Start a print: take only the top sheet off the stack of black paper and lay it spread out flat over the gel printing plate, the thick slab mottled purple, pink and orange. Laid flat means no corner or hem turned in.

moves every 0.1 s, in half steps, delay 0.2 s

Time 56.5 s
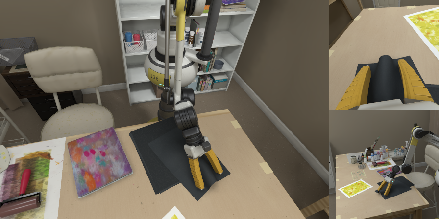C545 R549670327540574446420500441076e518540413

R501508496502500501490
R501506496502500501490
R503508497500500500492
R502506499
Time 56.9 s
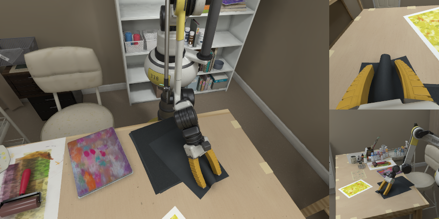C545 R548670327540574446419500441059e518540413

hold
hold
R500496500
R499482502
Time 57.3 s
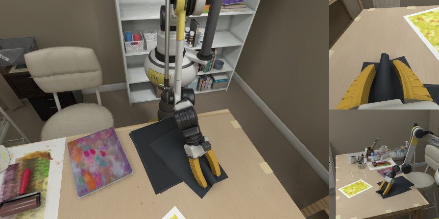C545 R548670327540574446419500441053e518540413

R496466505502500501500
R494456507
R494458507
R497468503
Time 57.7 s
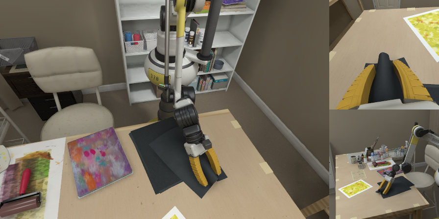C545 R548664328540575447420500441053e518534417

R499482502
hold
hold
hold
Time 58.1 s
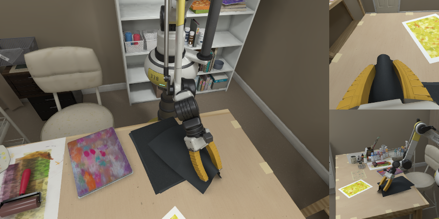C545 R547659329540575447419500441053e518530419

R496476505498500499490
R491448510496502499490
R486424519495502496490
R483414522493500496490
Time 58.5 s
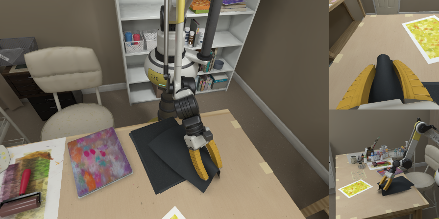C545 R547654330540574445419500441051e517526422

R481402524493500496493
R476396529493500496500
R468400535493500494500
R458404540493500494500
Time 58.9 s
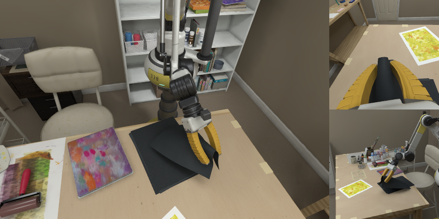C545 R542635335541571443419500441037e514512436

R449408542493502496500
R446410545493502496500
R444414545493502496500
R438420545493502494500
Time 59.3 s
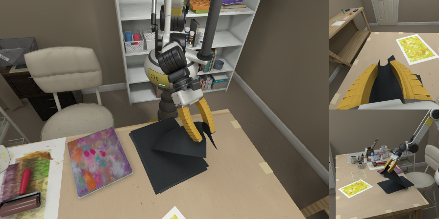C545 R533615344543567440419500442037e509500455

R423438545493502496500
R409458543495502496500
R398476540
R394486539498504499500
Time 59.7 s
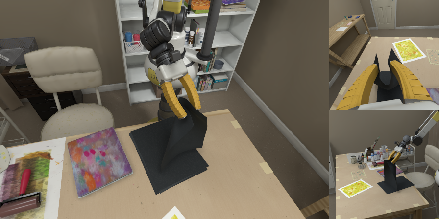C545 R515601354544563436418500443037e507494472

R394492539498504499500
R394492539498504499500
R390494538500504500500
R392494539500504500500
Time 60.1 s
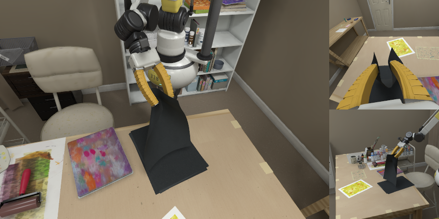C545 R492599363543562434416500445037e503493476

R394494539500504500500
R392494539500504500500
R392500539500504500500
R394504539500504500500
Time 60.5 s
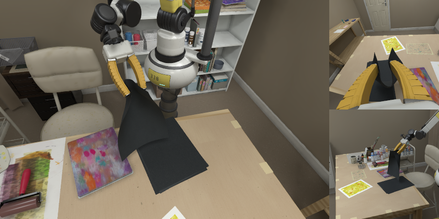C545 R473598370542562433415500447037e497493477

R392506539499504502500
R391508541
R389508540502504501500
R389510540502504501500
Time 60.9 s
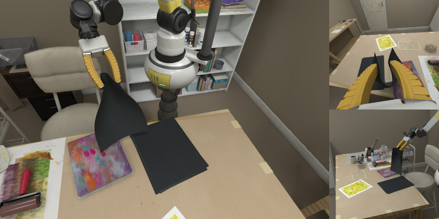C545 R448599379540561432414500449037e489496476

R391510541502504501500
R396508540
R406506534499504502500
R422506528
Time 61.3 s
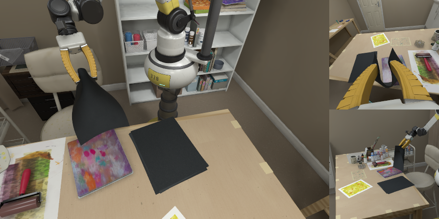C545 R426600387539561431413500451037e477500475

R447506521502502501500
R463504515502502501500
R482502505
hold
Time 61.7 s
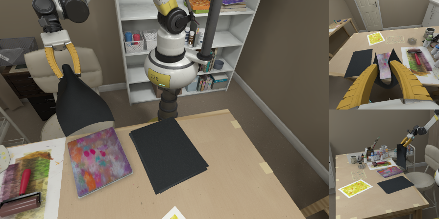C545 R416601391538561431412500452037e471503475

hold
R500514500
R501526498
R509530482
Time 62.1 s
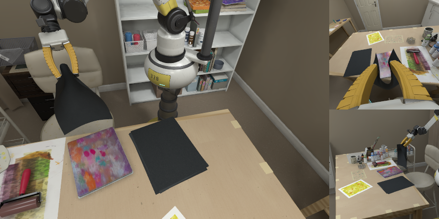C545 R415602391537562431412500453037e470503475

R521526462502500501500
R535514435
R544504417504500501500
R548506408
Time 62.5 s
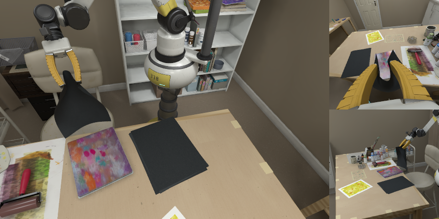C545 R419607383537562431412500453037e469505470

R550514410503500503500
R550520408
R548524409503502503500
R545532411
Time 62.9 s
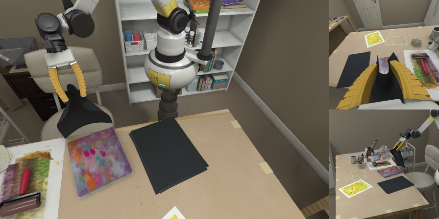C545 R431610362537565433412500452037e472506462

R544540415503500503500
R544548417
R543552421504500501500
R545556421504502501500
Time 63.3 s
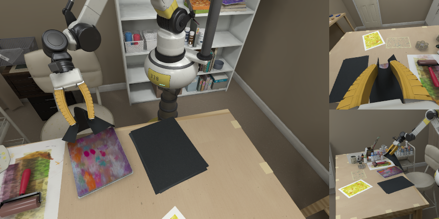C545 R440619344535567435412500452037e472512451

R542558424503502503500
R543560427503500503500
R541562426
R540560432503500503500
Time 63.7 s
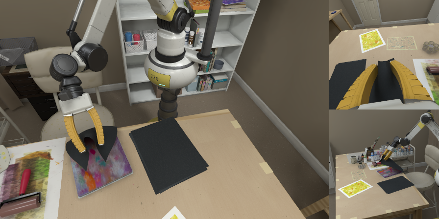C545 R449630330534569436412500453037e473521439

R535552441
R527540454
R520530464502502501500
R510516480
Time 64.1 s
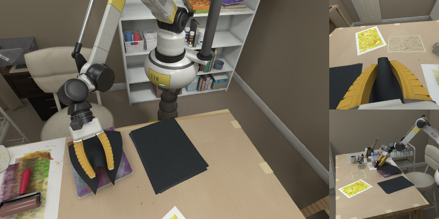C545 R457642316534570437412500452037e474530429

hold
hold
R499500502
R500502500500500500520
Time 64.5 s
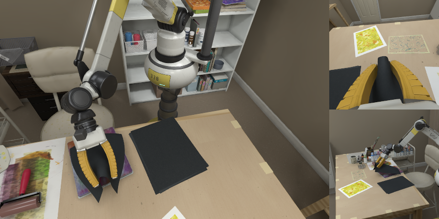C545 R457643314533571438412500453037e475532427

R504512495500498500500
R507522489
R508534488
R505540491498500499500
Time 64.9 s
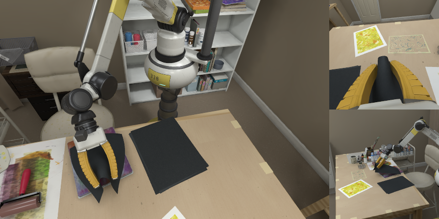C545 R458646313534571438412500452039e475534425

R501544496
R498546501500500500500
R496546507
R495546511
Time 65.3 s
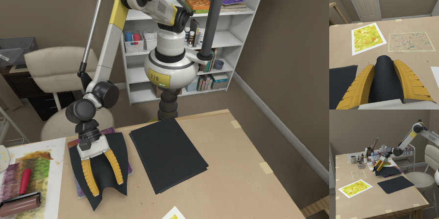C545 R459656312534570438412500452058e473541422

R491540516
R488534522
R486528527
R486522529
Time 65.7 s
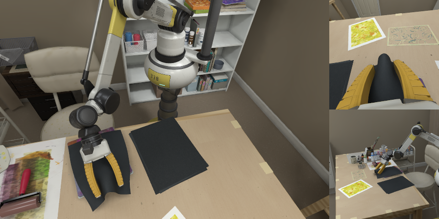C545 R457663315534570437412500452058e470546421

R486516529
R484510527
R491504516
hold
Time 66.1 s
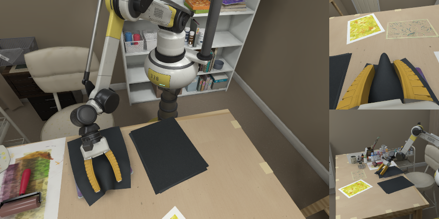C545 R454667322534570437412500452058e468547422

hold
hold
R500502500502500501540
R499504498502500501540
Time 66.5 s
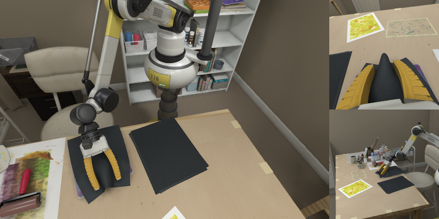C545 R454667322534571438412500452058e467547422

R499506498500500500540
R500506500500500500540
R500506500500500500540
R500502500500500500523
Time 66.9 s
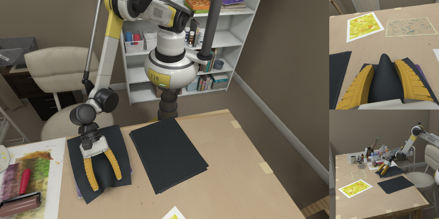C545 R453668322534571438412500452098e467548422

R497488503
R496470507
R492450514
R490432520
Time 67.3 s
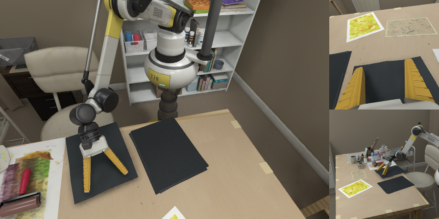C545 R453664323534571438412500452111e467546423

R487416525
R486408527
R487412525
R487418523
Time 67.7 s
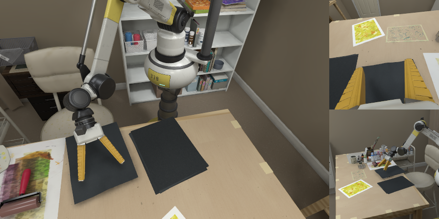C545 R450649328534571438412500452111e469532430

R491436518
R494456513
R496476505
hold
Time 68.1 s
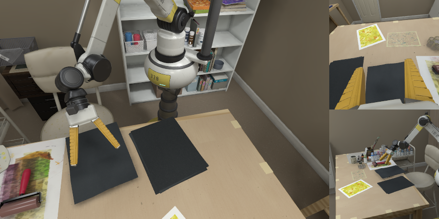C545 R448634332534571438412500452111e472522438

hold
hold
hold
hold
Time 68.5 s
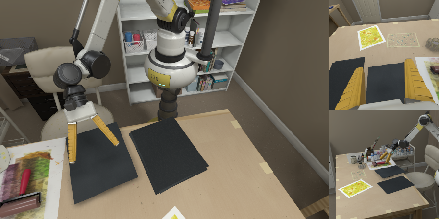C545 R448634332534571438412500452111e472522438

hold
hold
hold
hold
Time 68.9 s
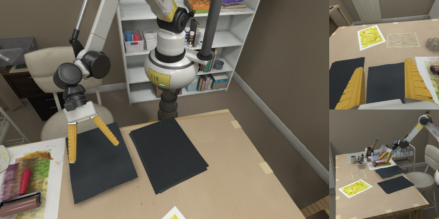C545 R448634332534571438412500452111e472522438

hold
hold
hold
hold
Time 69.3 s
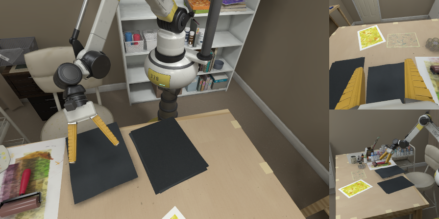C545 R448634332534571438412500452111e472522438

done
